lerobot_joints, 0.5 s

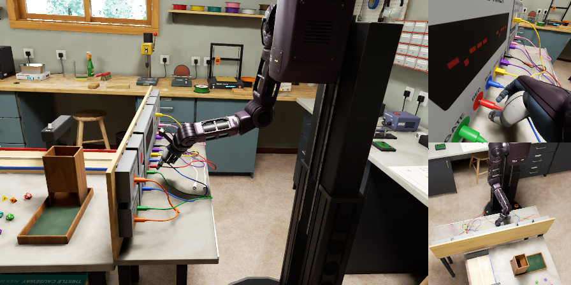R joints 1 4 -13 81 -34 -65 129, 456 -200 78, 55 14 -83, -2 -99 -17, 12, tips 13 22 105, 13 57 106, 5 36 61, -9 34 55, -18 33 48. Torso joints 880. Base. Camera 357 869 611, -9 -92 -38, -100 7 6
{"j1.pos": 1.1, "j2.pos": 4.2, "j3.pos": -13.0, "j4.pos": 81.1, "j5.pos": -34.3, "j6.pos": -64.8, "j7.pos": 128.7, "grip.pos": 14, "thumb_x.pos": 12.9, "thumb_y.pos": 22.3, "thumb_z.pos": 104.5, "index_x.pos": 13.0, "index_y.pos": 56.7, "index_z.pos": 105.6, "middle_x.pos": 5.3, "middle_y.pos": 36.4, "middle_z.pos": 61.1, "ring_x.pos": -8.7, "ring_y.pos": 33.8, "ring_z.pos": 54.6, "little_x.pos": -18.0, "little_y.pos": 32.9, "little_z.pos": 47.5, "t1.pos": 880.2, "forward.pos": 0.0, "left.pos": 0.0, "turn_left.pos": 0.0}

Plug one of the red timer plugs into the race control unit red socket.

{"j1.pos": 0.5, "j2.pos": 5.6, "j3.pos": -14.4, "j4.pos": 81.9, "j5.pos": -32.9, "j6.pos": -64.6, "j7.pos": 129.2, "grip.pos": 12, "thumb_x.pos": 12.8, "thumb_y.pos": 25.0, "thumb_z.pos": 104.5, "index_x.pos": 12.9, "index_y.pos": 53.5, "index_z.pos": 105.6, "middle_x.pos": 5.3, "middle_y.pos": 36.4, "middle_z.pos": 62.5, "ring_x.pos": -8.7, "ring_y.pos": 33.8, "ring_z.pos": 55.8, "little_x.pos": -17.3, "little_y.pos": 32.9, "little_z.pos": 49.2, "t1.pos": 880.0, "forward.pos": -0.1, "left.pos": -0.1, "turn_left.pos": 0.0}
